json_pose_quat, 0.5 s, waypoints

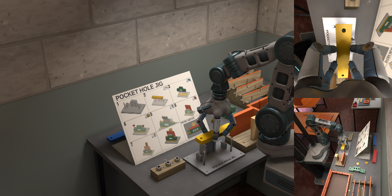R 395 161 124, 6 -1 -100, 61 -79 4, 54, tips 0 -36 156, 39 0 157, 0 37 157, -37 0 157. Base. Camera -401 1237 926, 67 -60 -44, -68 -73 -4
{"arm": {"position": [0.395, 0.161, 0.124], "rotation": [0.013, 0.945, 0.325, 0.025], "gripper": 0.054, "thumb": [0.000, -0.036, 0.156], "index": [0.039, 0.000, 0.157], "middle": [0.000, 0.037, 0.157], "ring": [-0.037, 0.000, 0.157]}, "base": [0.000, 0.000, 0.000]}

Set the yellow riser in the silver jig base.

{"arm": {"position": [0.368, 0.170, 0.110], "rotation": [0.011, 0.945, 0.326, 0.023], "gripper": 0.039, "thumb": [0.000, -0.023, 0.153], "index": [0.021, -0.003, 0.150], "middle": [-0.001, 0.018, 0.150], "ring": [-0.019, -0.003, 0.150]}}
